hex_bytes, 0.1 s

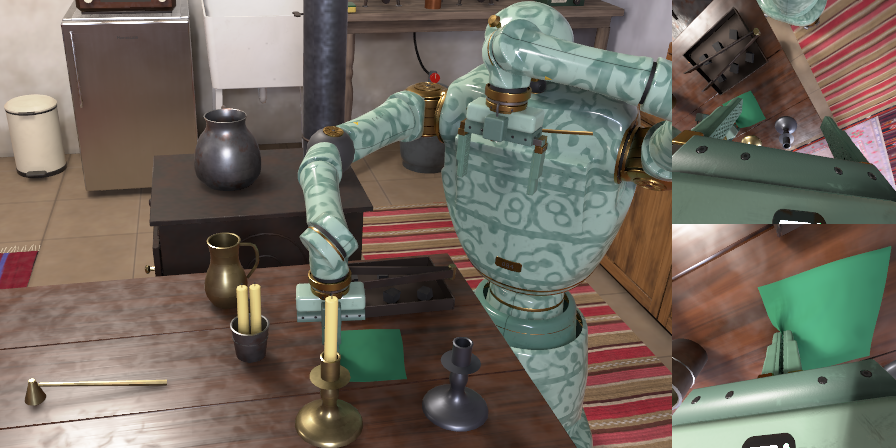R 10 763 1003, 4 100 -1, 100 -4 4, 2. L 272 476 1090, 0 100 0, 83 0 -56, 110. Camera 776, 1 46 89, 100 -2 0

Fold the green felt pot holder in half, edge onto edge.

80182B788814804802F92800800800800800800000
